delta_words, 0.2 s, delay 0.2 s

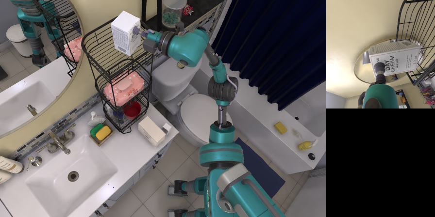R -28 521 483, -85 16 49, 19 98 1, 0. Camera 1288, 10 91 40, 99 -11 0

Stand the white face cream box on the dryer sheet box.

R right 36 up 1 near 49 ccw 14 tipleft 1
